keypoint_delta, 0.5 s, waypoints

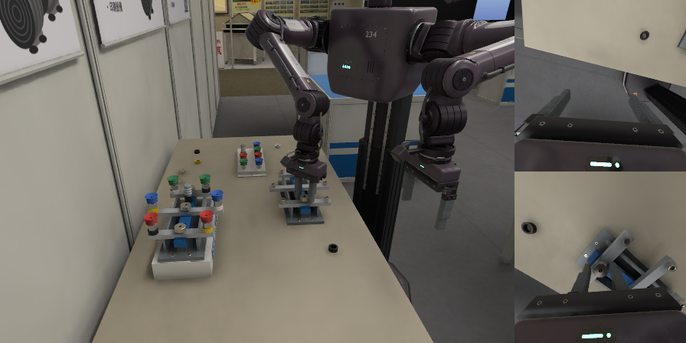R 134 534 924, 0 100 1, -75 0 66, 35. L 358 418 663, 0 100 0, -20 0 98, 110. Base. Camera 609, -1 44 90, 100 2 0

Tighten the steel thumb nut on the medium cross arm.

R499501500509500559491500443 L500501500500500500500499500 B500500500
